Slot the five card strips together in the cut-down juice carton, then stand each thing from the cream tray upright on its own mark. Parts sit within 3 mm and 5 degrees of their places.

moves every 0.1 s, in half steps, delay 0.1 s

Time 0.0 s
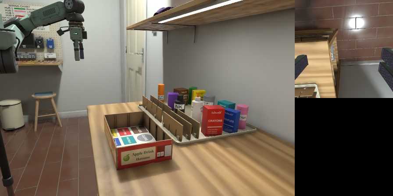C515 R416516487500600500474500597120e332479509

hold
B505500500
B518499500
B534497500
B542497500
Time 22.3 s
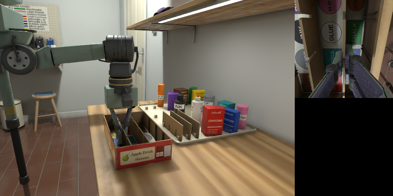C515 R482563376500600500405500468002e464503465

hold
R500502500500500500510
R500502500500500500507
hold
hold
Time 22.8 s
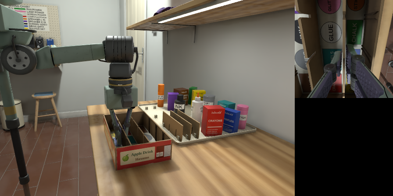C515 R482563376500600500405500468011e464503465

R500486500
R500462500
R501442501
R504430502
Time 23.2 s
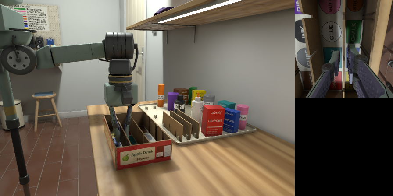C515 R482558376500600500405500468013e464500464

R525434504
R557452513
R582476521501500501503
R593492524
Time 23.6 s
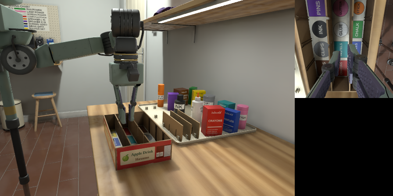C515 R490545378500600500405500468013e464495463

R602504525500498500503
R602510525
R606512526
R603512526500500497500
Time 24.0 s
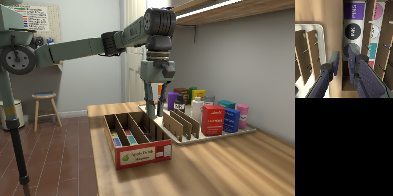C515 R512546383498600500406499467016e466497458

R592512523
R575510519500500497503
R547508511
R520504504
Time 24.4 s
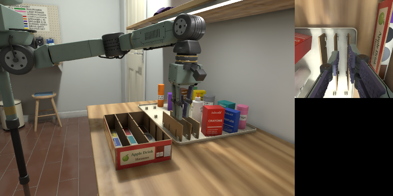C515 R530548388498600500406498467019e468498451

hold
hold
hold
R501518499
